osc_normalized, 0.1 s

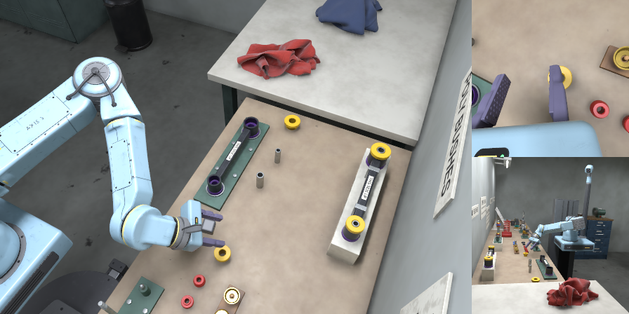R 319 -450 82, 43 -66 -62, -84 -54 -1, 53. Camera 58 -659 843, 51 30 -80, 46 -89 -4

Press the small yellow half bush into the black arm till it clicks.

[-0.044, -0.014, -0.025, -0.004, 0.000, -0.053, -0.46]
